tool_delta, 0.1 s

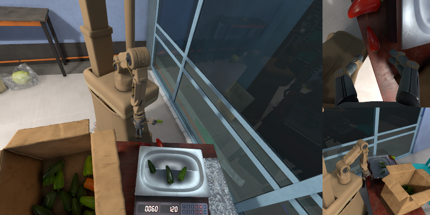R -15 715 433, 12 96 -23, -13 -22 -97, 56, tips 0 -36 122, 10 34 123, -10 34 123. Camera 825, 10 73 67, 99 -14 0

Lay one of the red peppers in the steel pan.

R500489508494506493501t500500500i500500500m500501500
